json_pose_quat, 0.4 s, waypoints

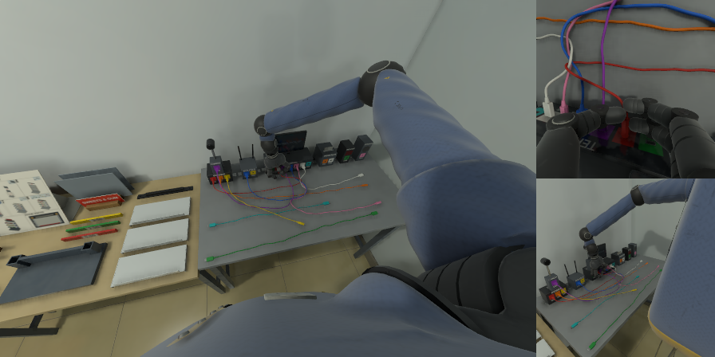R 792 -229 822, 6 -26 -96, 0 97 -26, 0, tips 0 -11 158, 15 5 160, -15 15 160. Base. Head -12 50. Camera 134 -21 1614, 62 -13 -77, -21 -98 0
{"arm": {"position": [0.792, -0.229, 0.822], "rotation": [0.028, -0.003, 0.991, -0.132], "gripper": 0.000, "thumb": [0.000, -0.011, 0.158], "index": [0.015, 0.005, 0.160], "middle": [-0.015, 0.015, 0.160]}, "base": [0.000, 0.000, 0.000], "head": [-0.210, 0.874]}

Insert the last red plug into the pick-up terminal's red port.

{"arm": {"position": [0.794, -0.229, 0.823], "rotation": [0.027, -0.005, 0.991, -0.133], "thumb": [0.000, 0.009, 0.144], "index": [0.015, -0.010, 0.149], "middle": [-0.015, -0.003, 0.150]}}
